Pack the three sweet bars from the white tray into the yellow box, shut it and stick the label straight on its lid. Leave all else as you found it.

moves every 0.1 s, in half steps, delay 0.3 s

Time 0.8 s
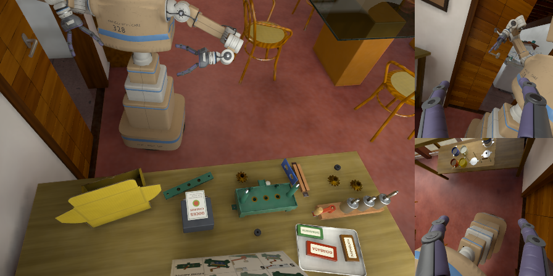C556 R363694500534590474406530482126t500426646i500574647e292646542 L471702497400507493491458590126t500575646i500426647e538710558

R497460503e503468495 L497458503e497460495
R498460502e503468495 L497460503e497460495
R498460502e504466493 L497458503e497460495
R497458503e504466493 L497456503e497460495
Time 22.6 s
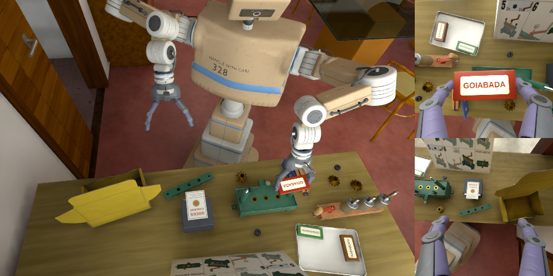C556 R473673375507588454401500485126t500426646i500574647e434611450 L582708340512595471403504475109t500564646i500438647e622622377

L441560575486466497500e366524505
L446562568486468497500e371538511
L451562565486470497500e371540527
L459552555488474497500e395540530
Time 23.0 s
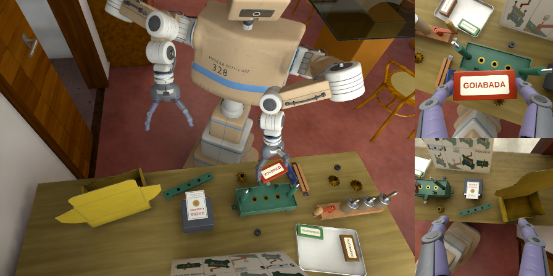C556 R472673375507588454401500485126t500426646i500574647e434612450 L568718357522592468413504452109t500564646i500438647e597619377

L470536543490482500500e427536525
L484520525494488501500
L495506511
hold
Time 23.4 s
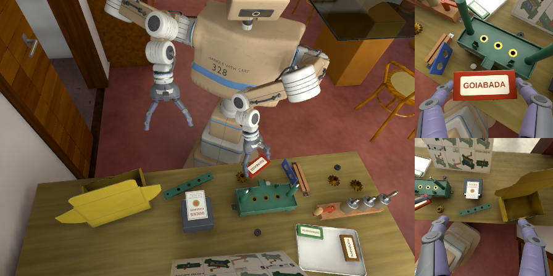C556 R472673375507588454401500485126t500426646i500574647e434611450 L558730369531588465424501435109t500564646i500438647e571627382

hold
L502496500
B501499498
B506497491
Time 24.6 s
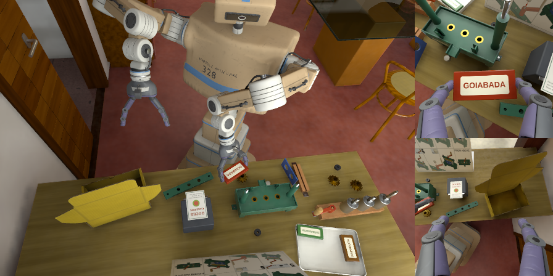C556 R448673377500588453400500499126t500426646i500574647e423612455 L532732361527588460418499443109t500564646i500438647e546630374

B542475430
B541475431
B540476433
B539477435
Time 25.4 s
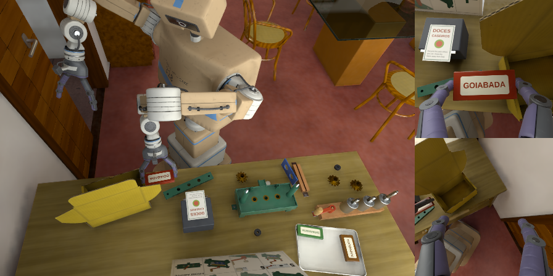C556 R385673400482588456407500538126t500426646i500574647e392611483 L456732354509588453402499479109t500564646i500438647e475630360

B515492475
B509495485
hold
hold
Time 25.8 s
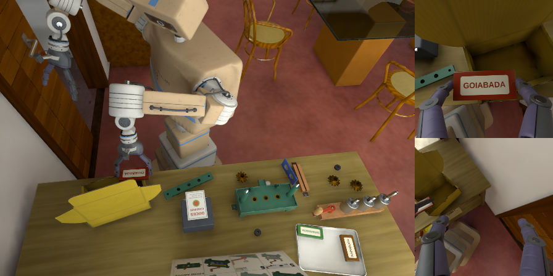C556 R369673412477588459412500548126t500426646i500574647e385611494 L433732358504588452400499491109t500564646i500438647e451630362

hold
hold
hold
hold
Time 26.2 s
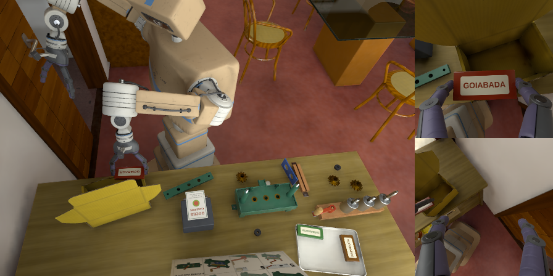C556 R367673414476588459413500550126t500426646i500574647e384611497 L431732358503588452400499493109t500564646i500438647e446630362

hold
hold
L496496491500496500500
L484498478502490500500
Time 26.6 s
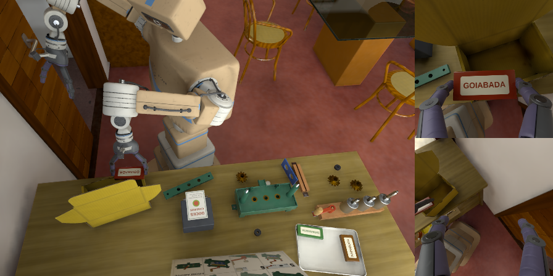C556 R367674414477588459413500550126t500426646i500574647e384611497 L430732358503588452400499493109t500564646i500438647e446630363

L470500459502480500500
L461502446502474500500
L457510435504470501500
L460520432503472503500
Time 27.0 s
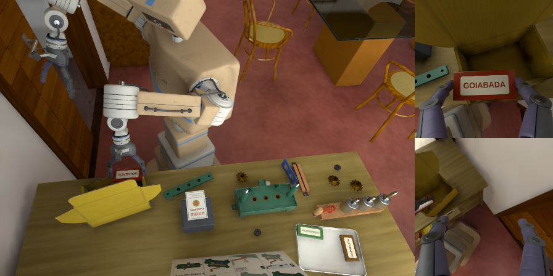C556 R367673414477588459413500550126t500426646i500574647e384611497 L428732355505588453401500488109t500564646i500438647e446631361

L474536439502480502500
L488552452500488502500
L502562464500494502500e494566482
L510562472e498562481
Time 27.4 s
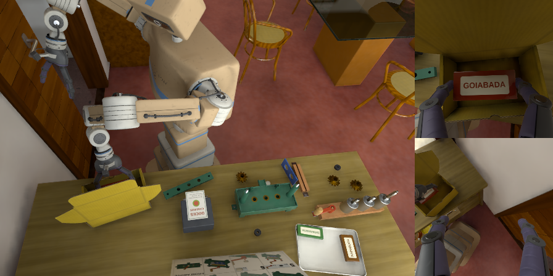C556 R367673414477588459413500550126t500426646i500574647e384611497 L419736341515589457405500467109t500564646i500438647e446637356

L513562476e502562482
L510558484e501560488
L508544493e499548496
L502524498e500532500
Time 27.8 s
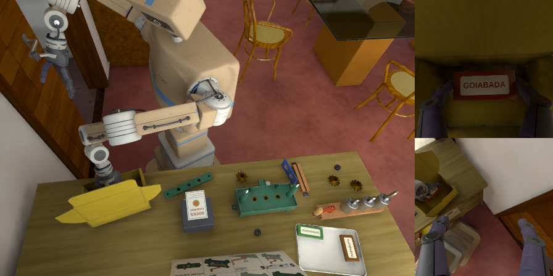C556 R367673414477588459413500550126t500426646i500574647e384611497 L419750334517589458407500463109t500564646i500438647e445649353

L502510502
hold
hold
hold
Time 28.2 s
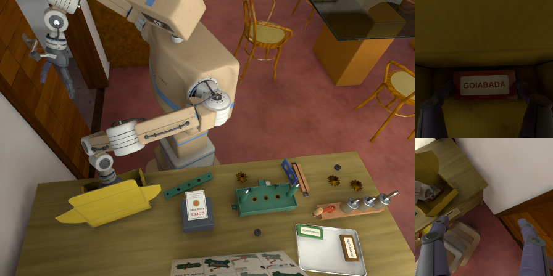C556 R367673414477588459413500550126t500426646i500574647e384611497 L420759332517589458407500463109t500564646i500438647e445658351

L504498501
L504500501t500492502i500513502
Lt500497501i500504501
Lt500501500i500499500
Lt500503500i500497500
Lt500505500i500495500
Lt500506500i500493500
Lt500503500i500493500
Li500494500
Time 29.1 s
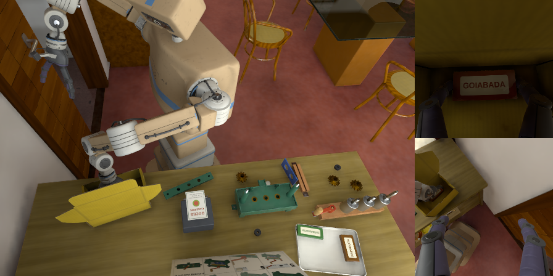C556 R367673414477588459413500550126t500426646i500574647e384611497 L420759332516589458407500464113t500566646i500436647e445659351

L502494500
L502480500i500501500
L502464502i500503500
L497440516
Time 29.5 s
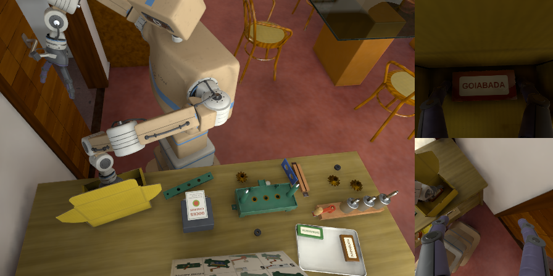C556 R367673414477588459413500550126t500426646i500574647e384611497 L420759332516589458407500464126t500571646i500428647e445659351

L492420529
L494408536e497434522
L501402535498500502500e503422523
L515400524497502503500e515412514
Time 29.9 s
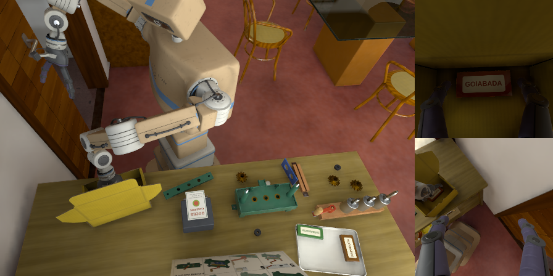C556 R367673414477588459413500550126t500426646i500574647e384611497 L420754333516589458407500464125t500571646i500429647e445654350

L531400509494504507500e533402501
L544400495494506509500e546400496
L551400491492506508500e557402494
L554404489492506508500e561416491
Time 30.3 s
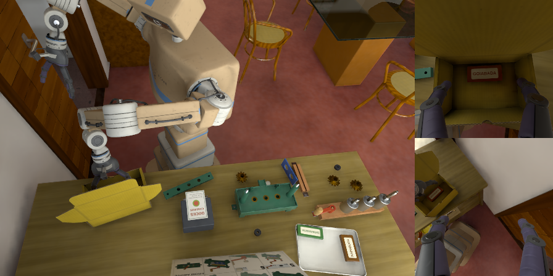C556 R367673414477588459413500550126t500426646i500574647e384611497 L418735340514589457407498464124t500571646i500430647e447636353

R502498500 L552404489492506508500e568416497
L550404488494504509500e576418507
L552402489494504509500e585424504
L552404485494508509500e593438496
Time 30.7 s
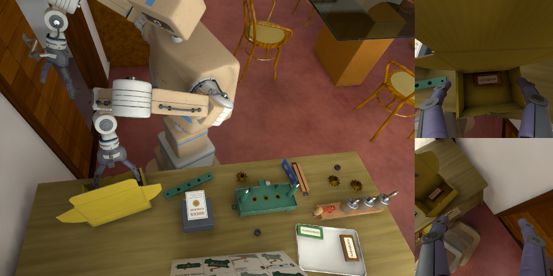C556 R367673414477588459413500550126t500426646i500574647e384611497 L428711339505587451405488470124t500571646i500430647e459615351

L552408477494510509500
L552424460495516505500
L545444442500524502500
L528486430504530499500
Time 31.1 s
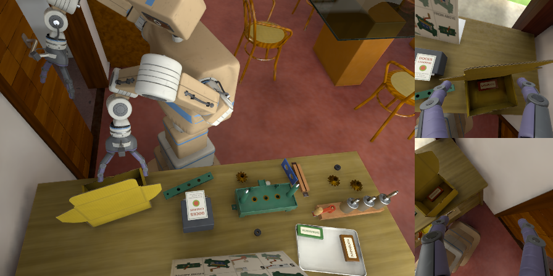C556 R367673414477588459413500550126t500426646i500574647e383611497 L438691336495584447405479475124t500571646i500430647e478599351

L509528422506532493500
L494558423508532490500
L484572431509528488500
L481580436509526488500
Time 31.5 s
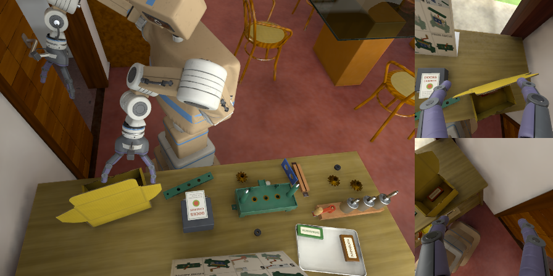C556 R367673414477588459413500550126t500426646i500574647e383612497 L447680325484584448403476492124t500571646i500430647e501597340

L480580442508524490500e486578442
L480580442508524490500e486586444
L481572447506522489500e486582454
L486554460504518493500e486564468
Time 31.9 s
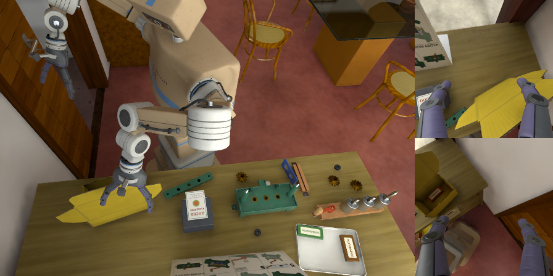C556 R367674413477588459413500550126t500426646i500574647e383612497 L444695309482589459402485511124t500571646i500430647e503610325

L491536476503512497500e489540483
L494516490502506498500e491518494
L498504500500502500500
hold
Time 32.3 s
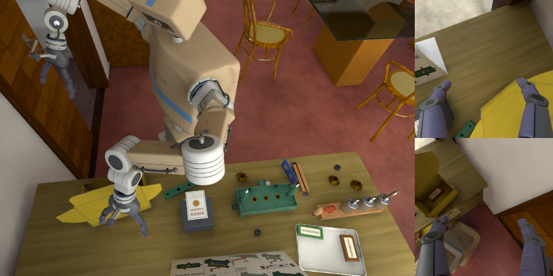C556 R367673413476588459413500550126t500426646i500574647e383611497 L440710298484593467404492526124t500571646i500430647e501626316

hold
hold
hold
L499496504
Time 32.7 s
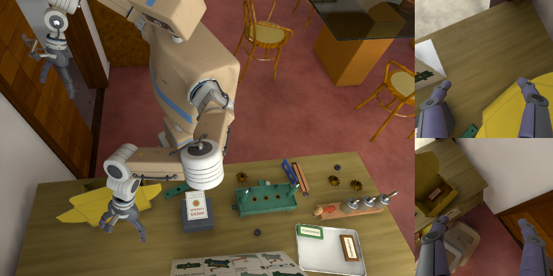C556 R367673414476588459413500550126t500426646i500574647e384612497 L439713296483593468404493528124t500571646i500430647e501629315

L499498506
hold
hold
hold
B498501503
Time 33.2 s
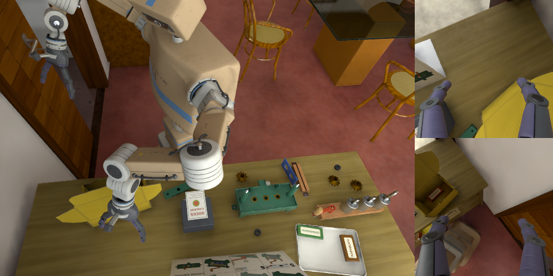C556 R367673414477588459413500550126t500426646i500574647e384612497 L439713297483593468404493528124t500571646i500430647e501629315

B490504513
B479508527
B468511541
B458514554
L508496502 B451516562
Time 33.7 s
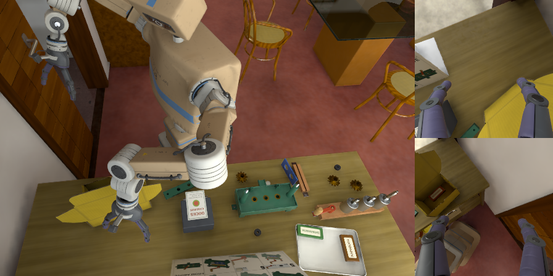C556 R369674411478588459412500548126t500426646i500574647e385612495 L445713296484593467404493526124t500571646i500430647e504629315

B444519570
B442519574
B442519574
B442519574
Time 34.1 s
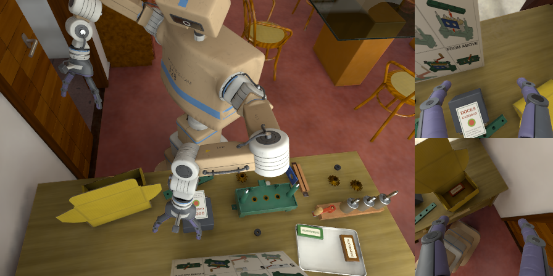C556 R397673398485588456405500532126t500426646i500574647e395611485 L490713297490593465401493510124t500571646i500430647e541629324

B448517566
B454515558
B463513548
B474509534
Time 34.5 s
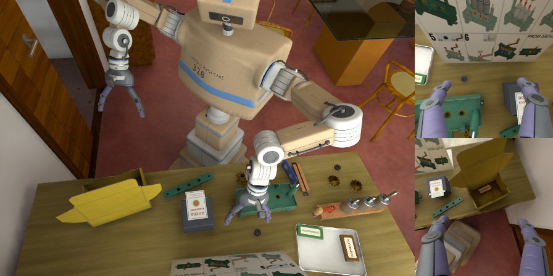C556 R434673388494588453401500511126t500426646i500574647e414612472 L547713309497593464401492488124t500571646i500430647e590629346

B484506521
hold
hold
hold
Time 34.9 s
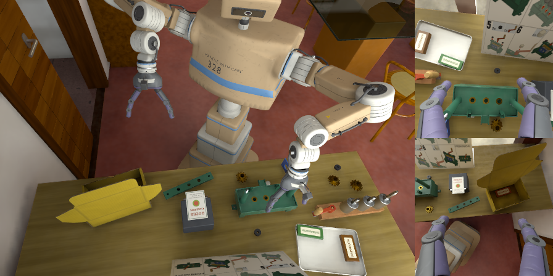C556 R456673385500588453400500498126t500426646i500574647e427612465 L578713322502593464403492476124t500571646i500430647e619629367

hold
hold
hold
hold
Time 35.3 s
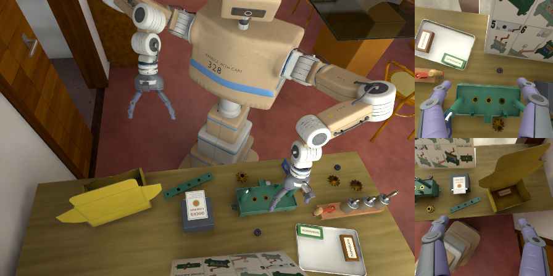C556 R457674385501588453400500498126t500426646i500574647e428612465 L579713322502593464403493475124t500571646i500430647e622629369

hold
L508504500502504498500t500496500i500505500e509512498
L524512495506508499500e517528496
L542526487513514499500t500496500i500504500
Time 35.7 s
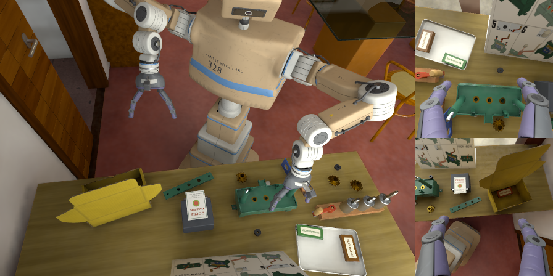C556 R457673385501588453400500498126t500426646i500574647e429612465 L579713322502593464403492475124t500571646i500430647e623629369

L555536481517518498500i500503501
L564546477519522496500t500493502i500512503e519540496
L569548476519524496500t500500501i500504501e510542492
L571548477521526496500t500495501i500510501e497542487
